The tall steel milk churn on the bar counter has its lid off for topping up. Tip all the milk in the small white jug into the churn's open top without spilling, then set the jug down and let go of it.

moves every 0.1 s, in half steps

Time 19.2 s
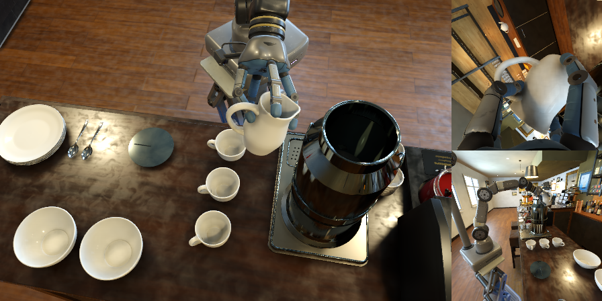C560 R509622336490541410596529503055t500487623i569500623m500555627r428500623e511615455

R564462489489500527500
R562462488491500527500
R557466489494500528500
R549470492499502527500
R542474494504504524500
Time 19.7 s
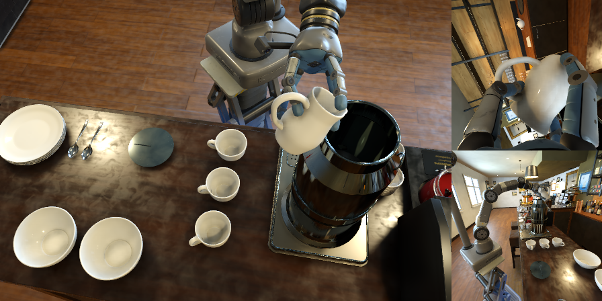C560 R526614333480532408585553500055t500488623i569500623m500556627r428500623e518618447

R523486499507506522500
R508494505507508522500
R500496507509510521500
R500496507508510519500
R502496503506508520500
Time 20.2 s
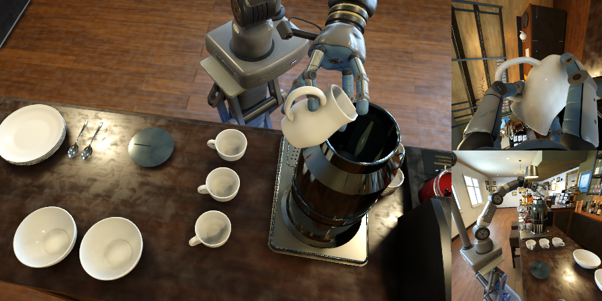C560 R529613333466534412572569499055t500488623i569500623m500556627r428500623e524624440

R502496503504506521500
R502496503501504521500
R505494504499502520500
R505496504497500521500
R505496504498500523500
